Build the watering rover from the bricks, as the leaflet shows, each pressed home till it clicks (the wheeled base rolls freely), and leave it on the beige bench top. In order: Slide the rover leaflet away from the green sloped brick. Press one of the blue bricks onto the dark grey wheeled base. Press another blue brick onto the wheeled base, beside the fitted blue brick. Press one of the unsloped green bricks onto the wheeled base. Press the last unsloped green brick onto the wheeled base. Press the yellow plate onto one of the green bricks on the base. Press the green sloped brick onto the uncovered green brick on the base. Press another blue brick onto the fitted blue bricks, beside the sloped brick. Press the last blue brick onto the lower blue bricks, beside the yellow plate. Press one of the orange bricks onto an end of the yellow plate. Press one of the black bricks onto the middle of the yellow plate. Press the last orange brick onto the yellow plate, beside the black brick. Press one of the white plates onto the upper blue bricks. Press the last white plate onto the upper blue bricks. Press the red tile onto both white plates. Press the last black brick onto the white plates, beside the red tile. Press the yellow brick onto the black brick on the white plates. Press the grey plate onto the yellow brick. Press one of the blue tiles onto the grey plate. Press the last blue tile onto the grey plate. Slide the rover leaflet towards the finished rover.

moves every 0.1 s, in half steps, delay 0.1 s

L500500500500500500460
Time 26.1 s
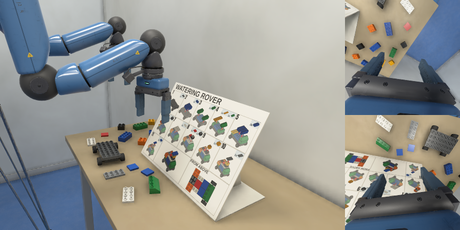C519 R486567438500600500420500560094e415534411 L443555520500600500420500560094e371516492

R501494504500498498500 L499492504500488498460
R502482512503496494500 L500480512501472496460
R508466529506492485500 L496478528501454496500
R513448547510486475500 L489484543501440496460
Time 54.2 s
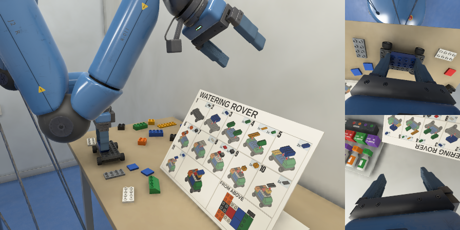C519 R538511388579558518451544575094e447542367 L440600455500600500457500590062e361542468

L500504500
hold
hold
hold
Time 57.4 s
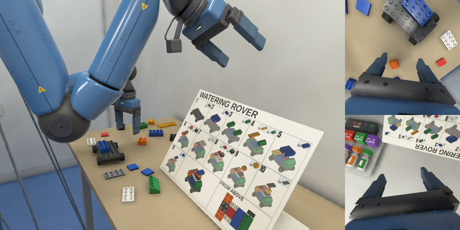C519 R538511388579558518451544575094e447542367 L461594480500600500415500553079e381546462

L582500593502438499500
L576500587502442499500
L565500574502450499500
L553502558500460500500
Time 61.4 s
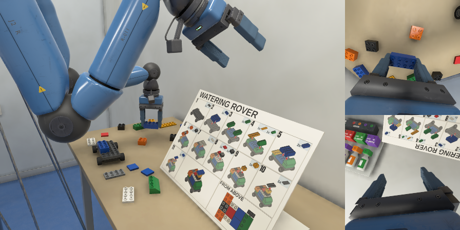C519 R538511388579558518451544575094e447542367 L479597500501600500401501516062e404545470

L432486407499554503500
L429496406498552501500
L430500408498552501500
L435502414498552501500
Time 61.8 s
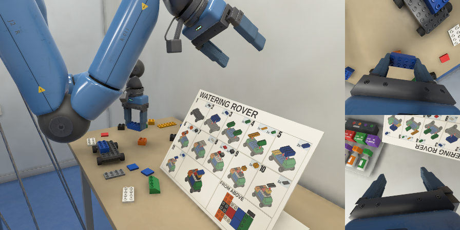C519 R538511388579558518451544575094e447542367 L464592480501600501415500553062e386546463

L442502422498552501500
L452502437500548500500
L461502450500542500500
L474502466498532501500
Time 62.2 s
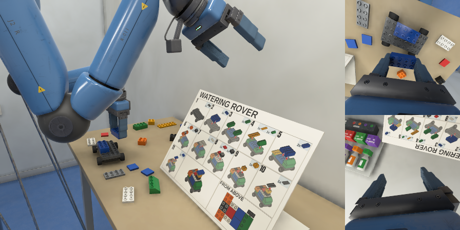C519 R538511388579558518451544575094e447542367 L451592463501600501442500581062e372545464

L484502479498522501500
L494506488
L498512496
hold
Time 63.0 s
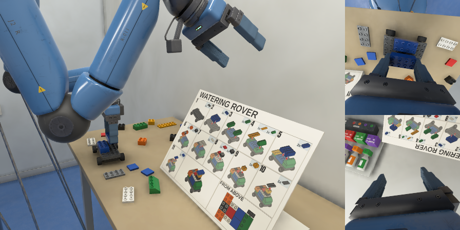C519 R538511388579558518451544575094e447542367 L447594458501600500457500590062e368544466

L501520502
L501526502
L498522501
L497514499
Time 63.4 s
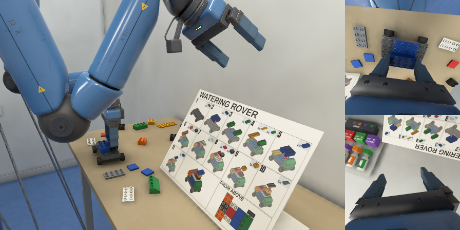C519 R538511388579558518451544575094e447542367 L447599458500600500457500590062e368544466

L497510499
L497508499
hold
L500502500
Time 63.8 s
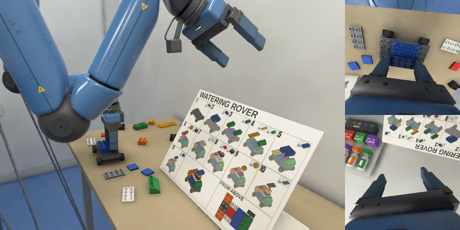C519 R538511388579558518451544575094e447542367 L447601458500600500457500590062e367544466

hold
hold
hold
L500508500
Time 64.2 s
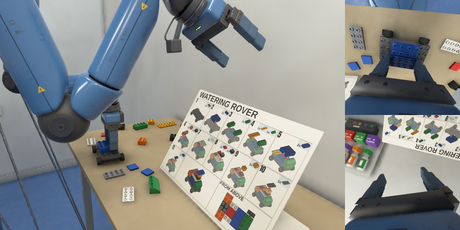C519 R538511388579558518451544575094e447542367 L447601458500600500457500590062e367544466

L500514500
L498518501
L498524501
L498524501
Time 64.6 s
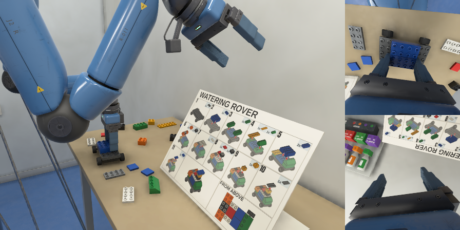C519 R538511387579558518451544575094e447542367 L447602458500600500457500590063e367544466

L497524504
L497524504
hold
hold
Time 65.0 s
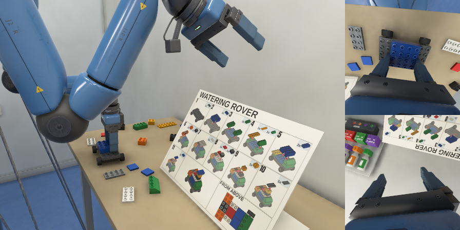C519 R538511387580558518451544575094e447542367 L447602458501600500457500590062e368544466

hold
L497512504
L497502504499500503510
L498500501
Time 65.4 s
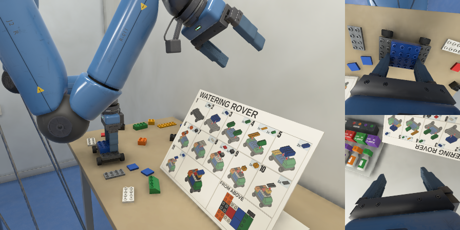C519 R538511387579558518451544575094e447542367 L447602458500600500457500590062e367544466

hold
hold
hold
L500498500
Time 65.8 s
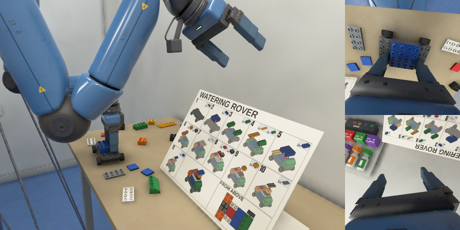C519 R538511388579558518451544575094e447542367 L447602458499600500457500590072e367544466

L501496502
L501486502
L501474502500496500500
L502466512500478500500
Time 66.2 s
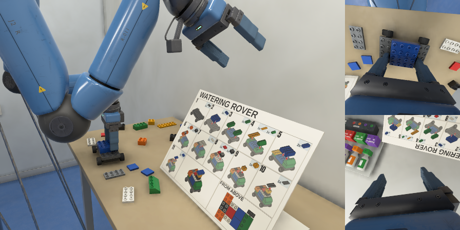C519 R538511388579558518451544575094e447542367 L447600459499600500457500590072e368544466

L508466528502460499500
L515478551502446499500
L520490573500438500500
L525498593500436500500
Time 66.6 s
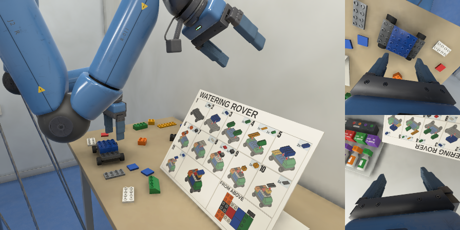C519 R538511387579558518451544575094e447542367 L449594467500600500429500571072e369544463

L528500607500436500500
L529500613500436500500
L530500615503436501500
L531500617503436501500
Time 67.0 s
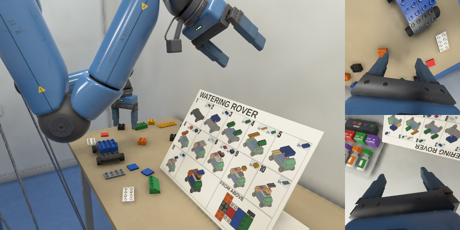C519 R538511388579558518451544575094e447542367 L455594491500600499404500528072e380546460

L530500615503436501500
L526500606503436501500
L525500595502436499500
L521500579502438499500
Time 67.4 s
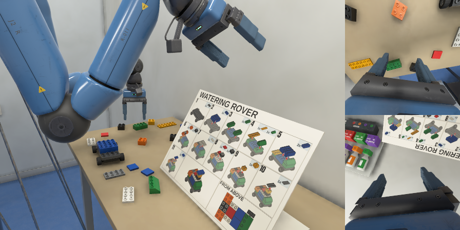C519 R538511388579558518451544575094e447542367 L461594515499600500402499479072e396546468

L516504561502442499500
L510516542502454499500
L507526526502470499500
L505526513500486500500
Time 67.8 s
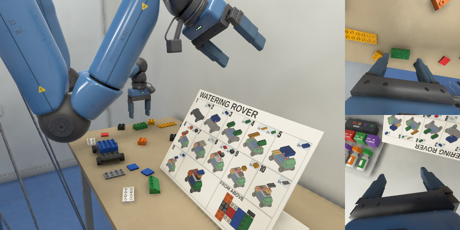C519 R538511388579558518451544575094e447542367 L465597527500600500418500443072e403545476

L502518504500496500500
L500508500
hold
hold
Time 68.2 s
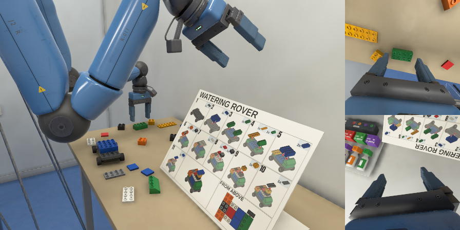C519 R538511388579558518451544575094e447542367 L465600528500600500420500439072e404544476

L501530502
L499558503
L499548503
L500524500
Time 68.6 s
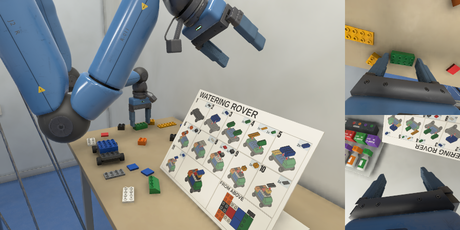C519 R538511388579558518451544575094e447542367 L465608529500600500420500440072e404544477

L500510500
hold
hold
L499498498502500499460
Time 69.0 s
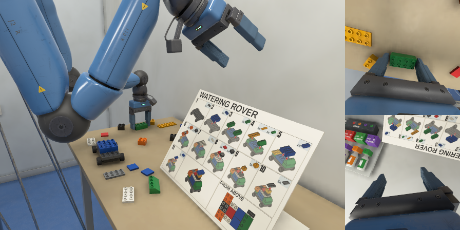C519 R538511388579558518451544575094e447542367 L465610529500600500420500440072e405544477

L499500498500500500460
L500500500500500500460
hold
hold
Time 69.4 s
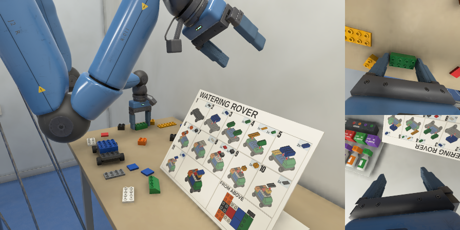C519 R538511388579558518451544575094e447542367 L465610529500600500420500440064e404544477

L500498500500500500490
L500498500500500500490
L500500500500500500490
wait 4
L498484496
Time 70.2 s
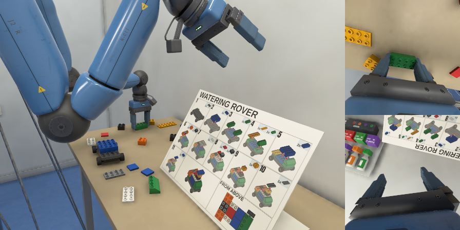C519 R538511388579558518451544575094e447542367 L465610529500600500420500440062e404544477

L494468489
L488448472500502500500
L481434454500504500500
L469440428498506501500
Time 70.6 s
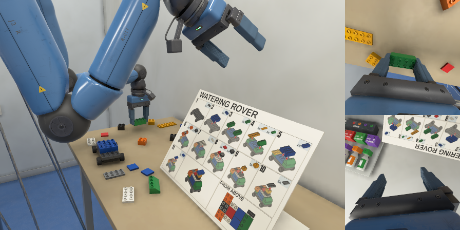C519 R538511388579558518451544575094e447542367 L463601524500600501420501441063e402545474

L461454408498510501500
L455472395499510503500
L451488388498510501500
L450496386498512501500
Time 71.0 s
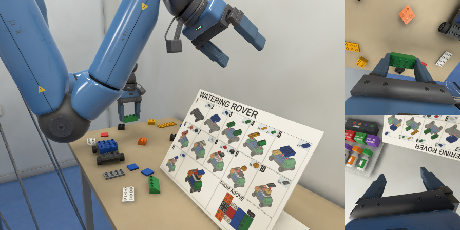C519 R538511388579558518451544575094e447542367 L455592504500600501416500446062e389546464

L451500388498512501500
L455502395498510501500
L458502405498508501500
L466502421497508499500
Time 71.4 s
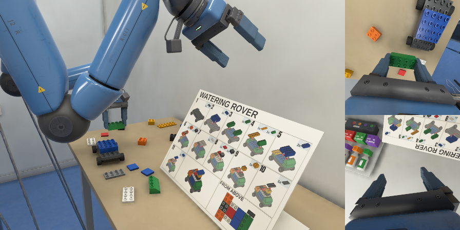C519 R538511387579558518451544575094e447542367 L444592480499600501412500453062e370544458

L472502438497506499500
L481502456498504501500
L488502472
L495506487
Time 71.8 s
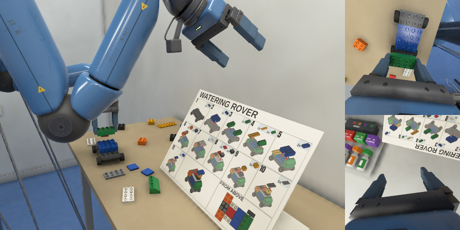C519 R538511388579558518451544575094e447542367 L439592468500600500410500457062e360542461

L497512495
L499508498
hold
hold
